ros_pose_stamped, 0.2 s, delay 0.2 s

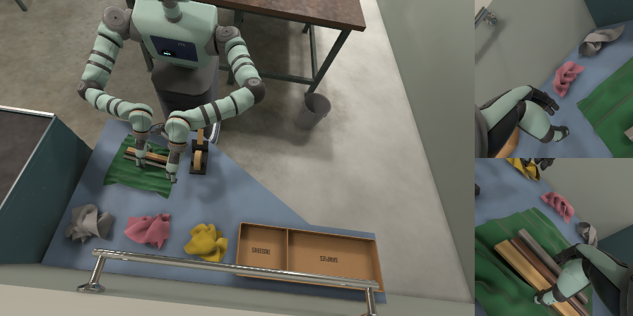R 603 -34 15, -5 0 -100, 99 -10 -5, 60, tips 13 4 105, 17 76 106, 3 78 105. L 686 115 105, 6 0 -100, -100 0 -6, 31, tips 12 -17 104, 18 -61 105, 3 -61 105. Base. Camera 961 297 875, -44 5 -90, -12 99 11
right_pose: {position: {x: 0.6031, y: -0.0344, z: 0.0149}, orientation: {x: -0.742, y: -0.670, z: 0.020, w: 0.019}}
right_gripper: {position: 0.0601}
right_thumb: {thumb_x: 0.0129, thumb_y: 0.0043, thumb_z: 0.1053}
right_index: {index_x: 0.0172, index_y: 0.0762, index_z: 0.1064}
right_middle: {middle_x: 0.0030, middle_y: 0.0777, middle_z: 0.1055}
left_pose: {position: {x: 0.6857, y: 0.1150, z: 0.1051}, orientation: {x: -0.707, y: 0.707, z: -0.021, w: 0.021}}
left_gripper: {position: 0.0314}
left_thumb: {thumb_x: 0.0122, thumb_y: -0.0173, thumb_z: 0.1043}
left_index: {index_x: 0.0178, index_y: -0.0613, index_z: 0.1052}
left_middle: {middle_x: 0.0034, middle_y: -0.0613, middle_z: 0.1053}
base: {forward: 0.0000, left: 0.0000, turn_left: 0.000}

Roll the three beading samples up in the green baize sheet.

right_pose: {position: {x: 0.6074, y: -0.0348, z: 0.0128}, orientation: {x: -0.742, y: -0.669, z: 0.021, w: 0.021}}
right_gripper: {position: 0.0559}
right_thumb: {thumb_x: 0.0129, thumb_y: 0.0076, thumb_z: 0.1053}
right_index: {index_x: 0.0172, index_y: 0.0748, index_z: 0.1062}
right_middle: {middle_x: 0.0040, middle_y: 0.0764, middle_z: 0.1051}
left_pose: {position: {x: 0.6860, y: 0.1149, z: 0.1051}, orientation: {x: -0.707, y: 0.707, z: -0.021, w: 0.021}}
left_gripper: {position: 0.0316}
left_thumb: {thumb_x: 0.0124, thumb_y: -0.0179, thumb_z: 0.1044}
left_index: {index_x: 0.0177, index_y: -0.0606, index_z: 0.1052}
left_middle: {middle_x: 0.0034, middle_y: -0.0607, middle_z: 0.1052}
